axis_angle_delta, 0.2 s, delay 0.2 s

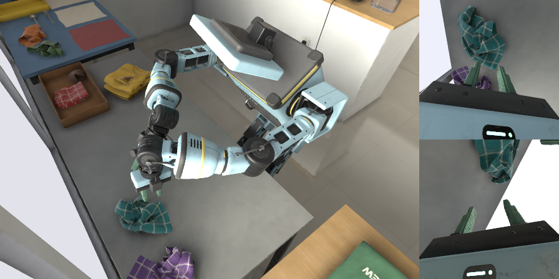R 681 3 150, 59 -4 -81, 68 57 46, 62. L 706 144 152, 16 0 -99, -98 9 -16, 38. Base. Camera 809 620 954, -37 -53 -76, -82 58 0

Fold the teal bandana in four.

right position: -0.1 1.8 -1.3; rotation: -0.49 -0.48 0.73 16.1
left position: 0.3 2.3 -1.2; rotation: 0.14 0.71 -0.69 3.4
base: 0.0 0.0 0.0
